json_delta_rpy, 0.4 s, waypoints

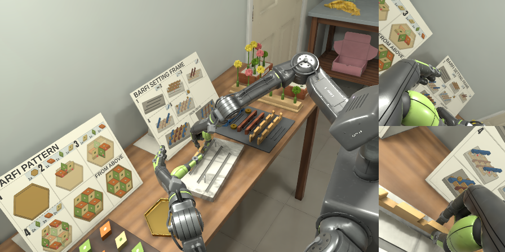R 571 -149 72, 0 0 -100, 100 2 0, 0, tips 16 36 124, 17 55 125, 6 45 63, -10 43 56, -22 42 51. L 483 131 292, 8 -99 11, -99 -7 9, 96, tips 15 12 123, 21 -106 124, 4 -106 125, -13 -107 122, -28 -104 102. Base. Camera 68 756 932, 42 -69 -59, -88 -48 -7

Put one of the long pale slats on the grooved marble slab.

{"right": {"position": {"x": -1.2, "y": -2.8, "z": -13.5}, "rotation": {"roll": -1.3, "pitch": -1.6, "yaw": -1.7}, "thumb": {"thumb_x": 2.2, "thumb_y": 11.2, "thumb_z": -3.4}, "index": {"index_x": 1.3, "index_y": -10.5, "index_z": -3.8}, "middle": {"middle_x": 0.0, "middle_y": -0.6, "middle_z": 0.1}, "ring": {"ring_x": -0.3, "ring_y": -0.6, "ring_z": 0.2}, "little": {"little_x": 0.8, "little_y": -0.8, "little_z": 0.7}}, "left": {"position": {"x": -0.2, "y": 0.1, "z": 0.1}, "rotation": {"roll": 0.0, "pitch": -0.1, "yaw": 0.0}}}
